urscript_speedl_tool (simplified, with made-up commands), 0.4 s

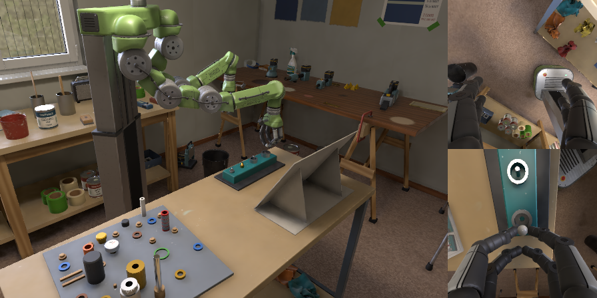R 234 643 1388, 0 100 -1, -66 1 75, 13, tips 19 -14 147, 18 15 146, -18 6 144, -18 -8 144. L 41 584 1742, 0 100 0, -17 0 -99, 126, tips 18 74 147, 18 -74 147, -18 -74 147, -18 74 147. Base. Camera 751, 1 44 90, 100 -2 0

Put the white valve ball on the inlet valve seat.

right: speedl(in_tool([0.012, -0.002, 0.023, 0.00, -0.02, 0.00]), a=5)
right: rq_move(254)
right: set_thumb([0.000, 0.000, 0.000])
right: set_index([0.000, 0.000, 0.000])
right: set_middle([0.000, 0.000, 0.000])
right: set_ring([0.000, 0.000, 0.000])
left: speedl(in_tool([0.000, 0.000, 0.000, 0.00, 0.00, 0.00]), a=5)
left: rq_move(0)
left: set_thumb([0.000, 0.000, 0.000])
left: set_index([0.000, 0.000, 0.000])
left: set_middle([0.000, 0.000, 0.000])
left: set_ring([0.000, 0.000, 0.000])
set_base([0.000, 0.000, 0.000])
